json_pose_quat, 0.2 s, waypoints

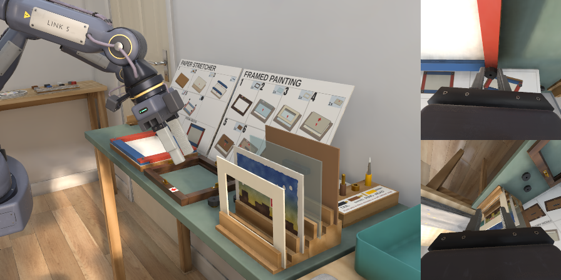R 415 -577 184, 29 -31 -91, 73 69 0, 42. L 635 80 56, 40 -4 -91, 10 100 0, 27. Base. Camera 97 -1237 440, 48 82 -31, 86 -51 -5
{"right": {"position": [0.415, -0.577, 0.184], "rotation": [0.199, 0.386, 0.897, -0.086], "gripper": 0.042}, "left": {"position": [0.635, 0.080, 0.056], "rotation": [0.207, 0.048, 0.977, -0.010], "gripper": 0.027}, "base": [0.000, 0.000, 0.000]}

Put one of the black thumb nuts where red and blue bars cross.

{"left": {"position": [0.635, 0.081, 0.056], "rotation": [0.205, 0.129, 0.970, -0.027], "gripper": 0.000}}
